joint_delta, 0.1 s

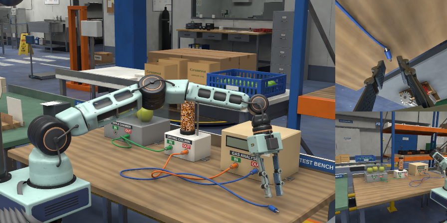R joints 15 71 -59 50 35 70 62, 530 -489 67, -15 -35 -92, 92 -40 0, 32. Torso joints 287. Base. Camera -743 -1184 651, 72 65 -22, 67 -74 0

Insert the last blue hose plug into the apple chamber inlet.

R476511499543496455500500 B500500500
